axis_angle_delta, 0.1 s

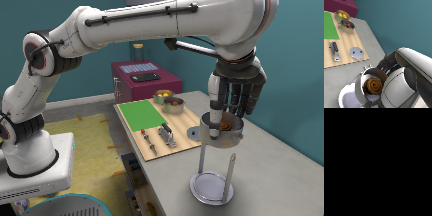R 631 -325 249, 0 0 -100, 72 69 0, 103, tips 21 5 176, 30 130 178, 5 129 178, -18 125 172, -38 122 156. Base. Camera 348 -704 508, 27 85 -45, 95 -30 0

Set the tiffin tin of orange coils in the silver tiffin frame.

position: 0.0 0.0 -1.8; rotation: -0.29 0.84 -0.46 0.1; gripper: 8.8; thumb: 0.0 1.3 0.0; index: 0.0 -0.8 0.1; middle: 0.0 -0.6 0.0; ring: 0.0 0.1 0.0; little: -0.1 0.5 -0.2
base: 0.0 0.0 0.0
